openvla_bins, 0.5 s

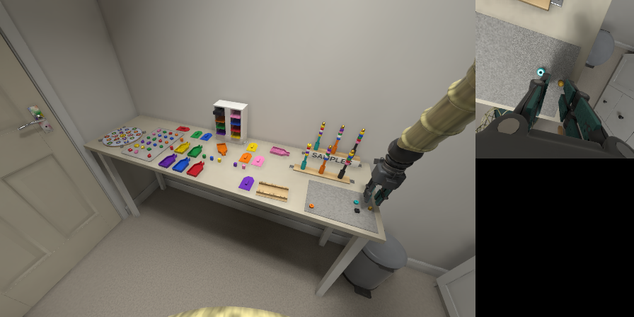R 540 153 745, -1 78 62, 93 24 -29, 28. Camera 1455, 0 -79 -62

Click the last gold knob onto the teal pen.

136 143 134 128 128 128 63
